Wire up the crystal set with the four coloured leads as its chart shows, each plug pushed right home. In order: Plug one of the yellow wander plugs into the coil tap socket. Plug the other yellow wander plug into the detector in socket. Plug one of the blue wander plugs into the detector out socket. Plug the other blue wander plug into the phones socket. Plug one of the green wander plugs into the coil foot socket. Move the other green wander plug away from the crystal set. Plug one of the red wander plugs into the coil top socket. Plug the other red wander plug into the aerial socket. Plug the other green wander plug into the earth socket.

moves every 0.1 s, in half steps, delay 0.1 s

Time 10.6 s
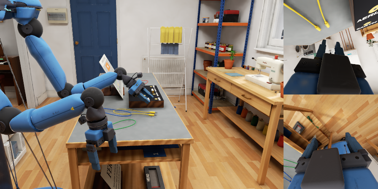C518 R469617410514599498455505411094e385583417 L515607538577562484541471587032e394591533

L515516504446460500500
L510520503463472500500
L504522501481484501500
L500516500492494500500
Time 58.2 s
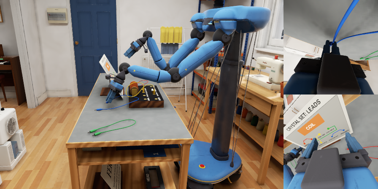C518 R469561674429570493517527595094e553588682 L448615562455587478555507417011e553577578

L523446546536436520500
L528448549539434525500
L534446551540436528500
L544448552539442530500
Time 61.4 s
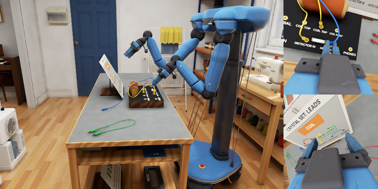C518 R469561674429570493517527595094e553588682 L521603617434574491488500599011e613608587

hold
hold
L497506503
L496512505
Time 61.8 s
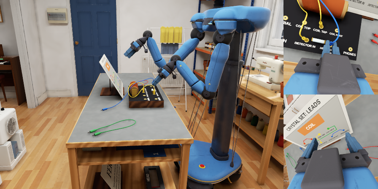C518 R469561674429570493517527595094e553588682 L521603617434574491488500599011e613608587

L496516505499498502500
L499518504
L499516502
L500514500
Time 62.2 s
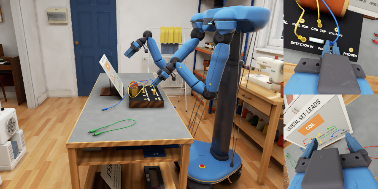C518 R469561674429570493517527595094e553588682 L521607618433574491487501599011e615609587

L501508498
L500506500
hold
R500500500
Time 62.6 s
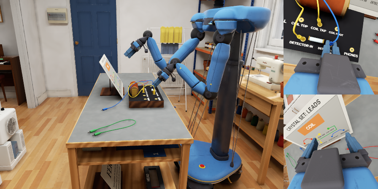C518 R470561674429570493517527595094e553588682 L521608618433573491487501599011e616609586

L500504500
L500510500
L500518500
L500522500
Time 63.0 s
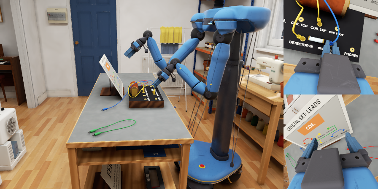C518 R470561674429570493517527595094e553588682 L521609618432573491487500599011e616609586

L502524501501502498500
L502526501
L502526501
hold
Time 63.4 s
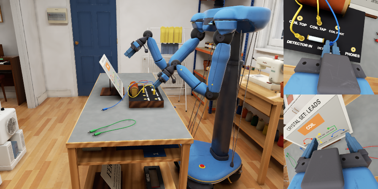C518 R470561674429570493517527595094e554588682 L521611618431572491487500599011e618609584

hold
L500514500
L502506501500500492514
L502504501
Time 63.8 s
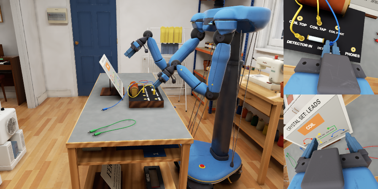C518 R470561674429570493517527595094e553588682 L521611618432572491487500599011e618609585

L502502501
hold
hold
hold
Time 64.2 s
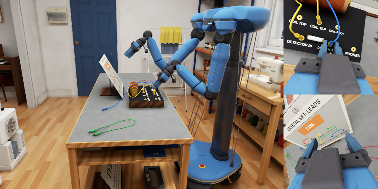C518 R470561674429570493517527595094e553588682 L521611618433573491487500599025e617609585

hold
hold
L512482501
L524462503
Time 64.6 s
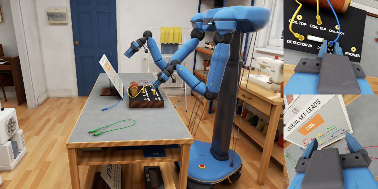C518 R470561674429570493517527595094e553588682 L522609618433574491487500599025e617609585

L538440504
L546428507
L538440506
L526460503
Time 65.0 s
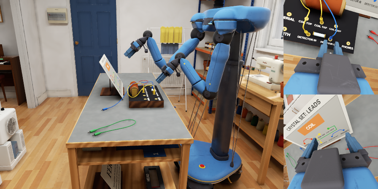C518 R470561674429570493517527595094e553588682 L530596619433574491487500599025e614609588

L514480502
hold
hold
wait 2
L487490496492508500500
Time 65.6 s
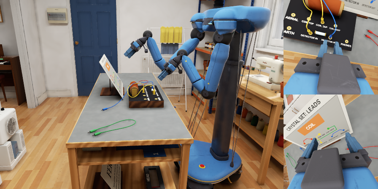C518 R470561674429570493517527595094e553588682 L532594619433574491487500599025e614608589

L472478490482516499507
L454464479469528500500
L438456468456538500500
L429454457449540498500
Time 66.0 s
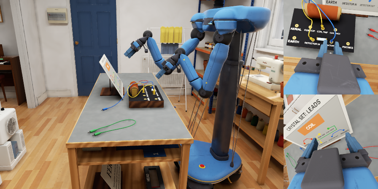C518 R470561674429570493517527595094e553588682 L526589617432573490500514599025e608607592

L427456451447540496500
L424464444445540495500
L423474439446538493500
L424486437446534491500
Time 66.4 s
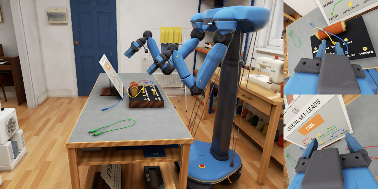C518 R470561674429570493517527595094e553588682 L508579605429568482533554577032e591602595

L425498435445532489500
L425508435447532487500
L424514437450530484500
L426522438452528480500
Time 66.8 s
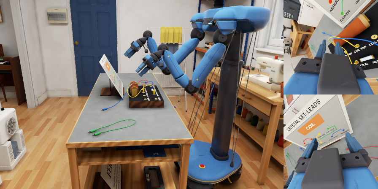C518 R470561674429570493517527595094e553588682 L490580591430566473554574540032e582599592

L426528438454528479500
L428532438455528477500
L430536439455528475500
L432538439458528474500
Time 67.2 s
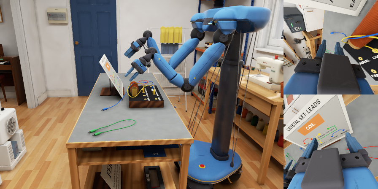C518 R470561674429570493517527595094e553588682 L476585579434566465570572505032e576596589

L432540439458528472500
L434540440457530467500
L434540440458532465500
L436542441458534463500
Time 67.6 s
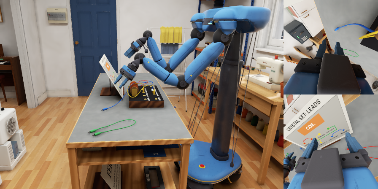C518 R470561674429570493517527595094e553588682 L458594563442568455581546463032e563587584

L442544440459534462500
L451550451465532463500
L461554462471528469500
L477548479483518481500
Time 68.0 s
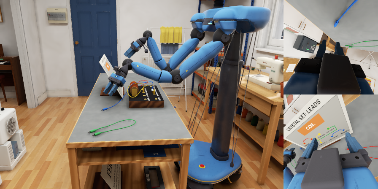C518 R470561674429570493517527595094e553588682 L447603552449569449578512438032e555579581

L493538494
L500524500498502499500
L501514502
hold
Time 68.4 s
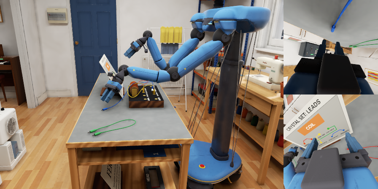C518 R470561674429570493517527595094e553588682 L444612549451569448573500432032e553576581

hold
L500500500
hold
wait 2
L502514501498500501500
